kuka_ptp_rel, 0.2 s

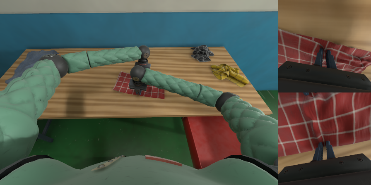R joints 46 28 -71 113 48 -99 84, 616 3 814, 7 -1 -100, -17 -98 0, 12. L joints 69 22 -90 87 78 -87 55, 759 -23 815, -16 3 -99, -19 -98 0, 12. Torso joints 749. Base. Head 0 54. Camera 137 -1 1497, 58 0 -82, 0 -100 0

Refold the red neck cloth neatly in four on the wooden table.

R: PTP_REL {A1 -0.04, A2 0.01, A3 0.07, A4 -0.02, A5 0.03, A6 -0.03, A7 0.13}
R: GRIP(6.4)
L: PTP_REL {A1 -0.03, A2 -0.02, A3 0.01, A4 0.08, A5 -0.01, A6 0.00, A7 0.09}
L: GRIP(6.4)
